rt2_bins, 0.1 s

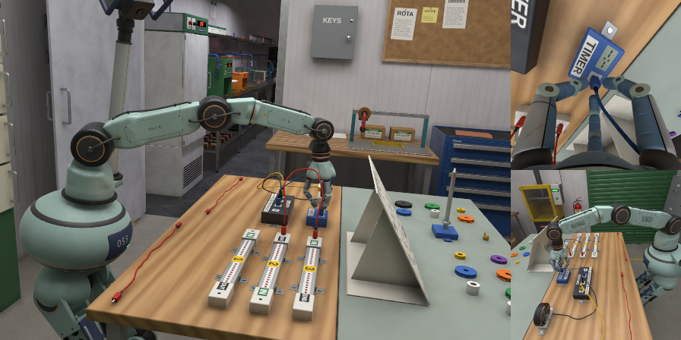R 660 251 77, 10 0 -99, 99 4 10, 26, tips 0 -21 146, 18 10 146, -19 8 146. Base. Camera 754 -1245 561, -21 95 -25, 97 23 5

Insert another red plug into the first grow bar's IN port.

0 128 128 128 128 128 128 205 128 128 128 128 128 128 128 128 128 128 128 128
